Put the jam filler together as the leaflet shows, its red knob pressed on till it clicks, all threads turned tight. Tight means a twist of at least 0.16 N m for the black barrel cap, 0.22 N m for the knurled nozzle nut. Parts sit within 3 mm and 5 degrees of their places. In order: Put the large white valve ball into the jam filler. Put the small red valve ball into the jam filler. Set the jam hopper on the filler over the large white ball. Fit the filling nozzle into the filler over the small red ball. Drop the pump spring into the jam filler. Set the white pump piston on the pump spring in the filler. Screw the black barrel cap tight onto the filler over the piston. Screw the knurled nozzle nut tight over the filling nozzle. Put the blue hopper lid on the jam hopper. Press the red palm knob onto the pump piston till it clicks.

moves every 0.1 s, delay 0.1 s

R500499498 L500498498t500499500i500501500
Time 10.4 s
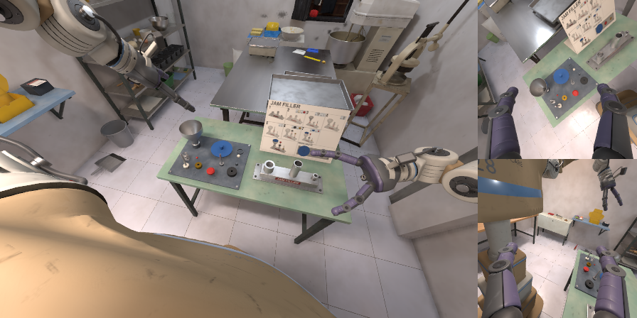C553 R554585296401514490488484598126t500426646i500574647e626546241 L455564358533577555562526426126t500575646i500426647e387497289 E526552

Lt500488500i500512500
hold
Lt500489500i500511500
Lt500493500i500511500
Lt500494500i500511500
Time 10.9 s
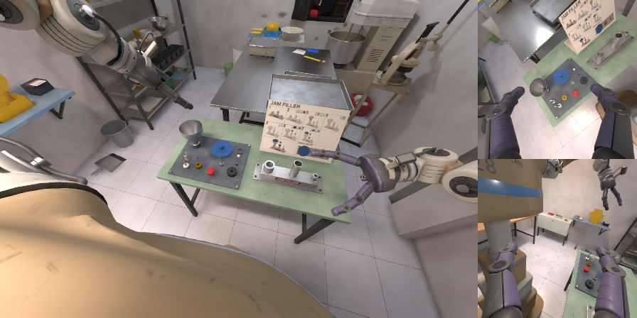C553 R554585296401514490488484598126t500426646i500574647e626546241 L455564357533577555562526426106t500562646i500439647e387497289 E526552

Lt500495500i500511500
Lt500494500i500511500
Lt500493500i500511500
Lt500493500i500511500
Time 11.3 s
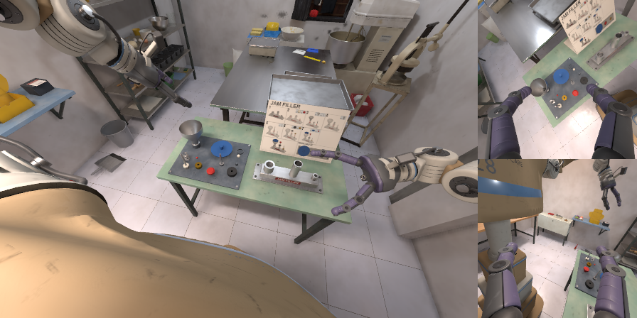C553 R554585296401514490488484598126t500426646i500574647e626546241 L455564357533577555562526426086t500554646i500452647e387497289 E526552

L500497497t500492500i500511500
Lt500492500i500512500
L500498497t500492500i500512500
Lt500492500i500511500
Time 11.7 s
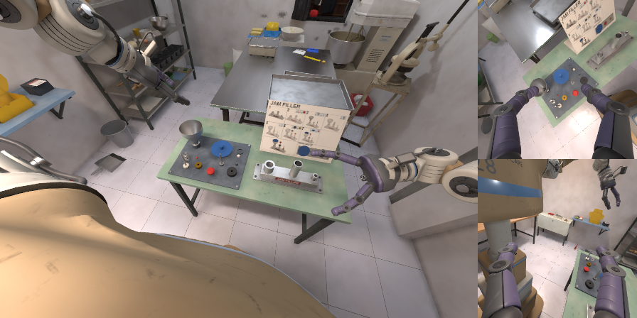C553 R554585296401514490488484598126t500426646i500574647e626546242 L455564357533577555562526426063t500545646i500465647e387497289 E526552

Lt500491500i500506500
Lt500489500i500504500
Lt500488500 B502498499
Lt500494498i500511497 B507493496
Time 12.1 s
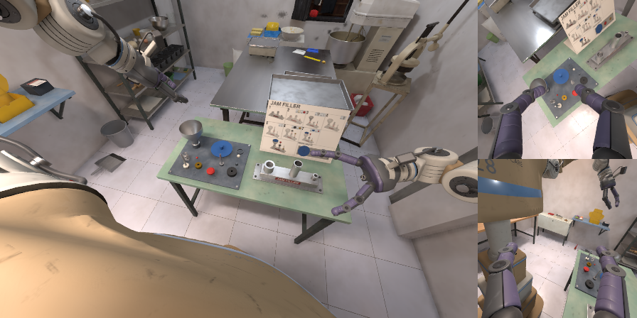C553 R554585296401514490488484598126t500426646i500574647e627546242 L455564357533577555562526426044t500533647i500473647e388497289 E526552

Lt500481494i500530488 B515487493
Lt500498500i500499500 B522480490
B528474486
B533469484
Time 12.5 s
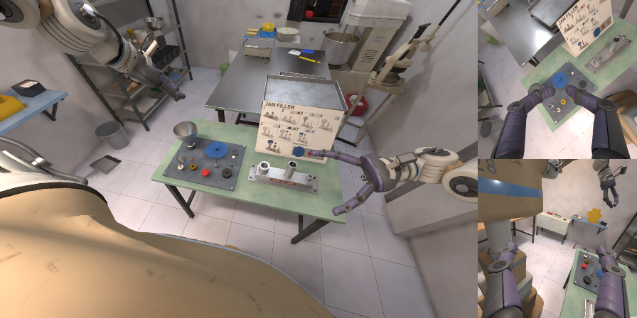C553 R555585296401514490488484598126t500426646i500574647e630547242 L456564357533577555562526426017t500521644i500487643e392497291 E526552

B537465482
B539463480
B540462479
B541462480
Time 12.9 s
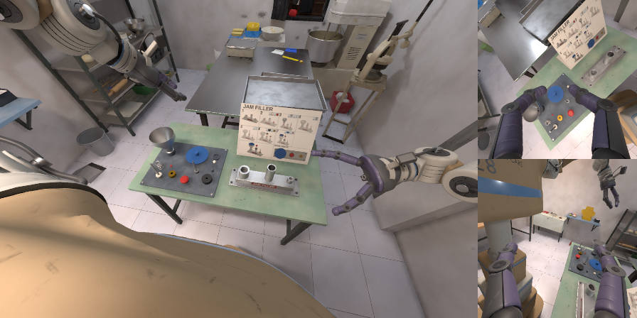C553 R554585296401514490488484598126t500426646i500574647e629546242 L455564357533577555562526426035t500526646i500474647e391497291 E526552

B539464481
B535467483
B530472485
B525477487
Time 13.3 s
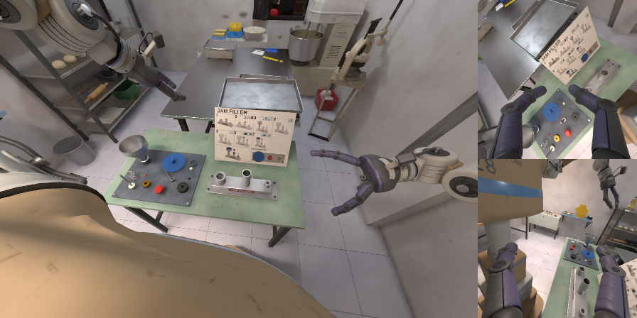C553 R554585295401514490488484598126t500426646i500574647e628546241 L455564357533577555562526426035t500526646i500474647e388497289 E526552

R498498498 B518484491
B511490495
hold
hold
